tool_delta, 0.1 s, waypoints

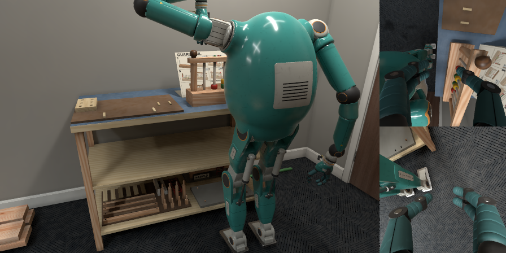R 683 823 1229, -22 94 25, 98 21 6, 39, tips 0 -29 145, 12 28 147, -12 28 147. L 56 80 1361, 0 100 1, -34 -1 94, 53, tips 0 36 145, 12 -34 146, -12 -34 146. Base. Camera 1237, 0 37 93, 100 1 0

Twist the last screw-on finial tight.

R500500500500500500499t500500500i500500500m500500500 L500492500501500500501t500500500i500501500m500500500 B500500500
